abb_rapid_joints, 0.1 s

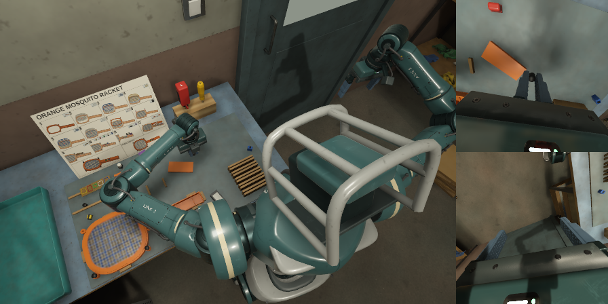R joints 126 74 -99 102 -74 113 -149, 382 -398 325, 0 0 -100, 0 100 0, 110. L joints 73 48 -80 107 -101 90 68, 440 203 83, 0 -1 -100, 17 -98 1, 14. Torso joints 379. Base. Camera -31 244 989, 42 -17 -89, -32 -95 3
T_ROB_R: MoveAbsJ [125.6,74.2,-98.7,102.5,-74.4,112.7,-149.4], vmax, fine, tool0;
T_ROB_R: g_MoveTo 110.0;
T_ROB_L: MoveAbsJ [73.3,48.3,-80.5,106.8,-101.2,89.9,67.6], vmax, fine, tool0;
T_ROB_L: g_MoveTo 13.7;
Set_torso [379.3];
Set_base [0.0,0.0,0.0];

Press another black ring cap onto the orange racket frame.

T_ROB_R: MoveAbsJ [125.6,74.3,-98.7,102.6,-74.4,112.8,-149.3], vmax, fine, tool0;
T_ROB_L: MoveAbsJ [71.9,57.5,-79.8,111.7,-100.7,88.9,63.4], vmax, fine, tool0;
T_ROB_L: g_MoveTo 0.0;
Set_base [-0.2,0.0,0.0];
